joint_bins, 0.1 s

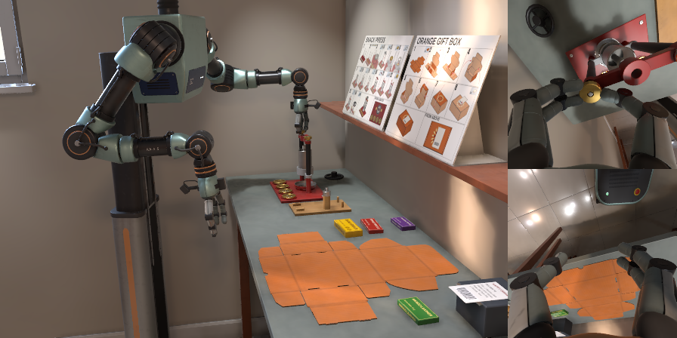R joints -45 6 137 4 -84 -85, 215 -248 128, 14 0 -99, 0 100 0, 74, tips 0 -46 145, 12 45 147, -12 45 147. L joints 2 61 90 61 -92 78, 421 549 234, 0 0 -100, -20 -98 0, 21, tips 0 19 129, 12 -19 130, -12 -19 130. Torso joints 937. Base. Camera 513 -1608 645, -13 96 -25, 99 13 -4

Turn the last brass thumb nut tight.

128 128 128 128 128 128 150 128 128 128 128 128 128 128 128 128 128 128 128 128 128 86 12 128 128 128 128 128 128 128 128 128 128 128 128 128
